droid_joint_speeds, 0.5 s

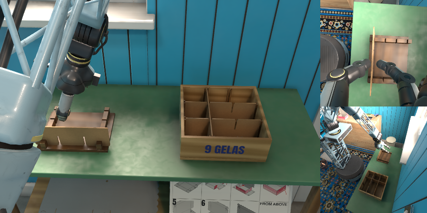R joints 26 44 28 113 3 28 -6, 664 54 152, 1 35 -94, 100 -4 0, 12, tips 0 -19 176, 30 126 156, 0 17 178, -30 126 156. Torso joints 548. Camera -69 -206 773, 77 -1 -64, -1 -100 0

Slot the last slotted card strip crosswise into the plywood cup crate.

[-0.02, 0.16, -0.05, -0.01, -0.03, -0.14, -0.04, 0.92, 0.000, 0.000, 0.000, 0.000, 0.000, 0.000, 0.000, 0.000, 0.000, 0.000, 0.000, 0.000, 0.000]
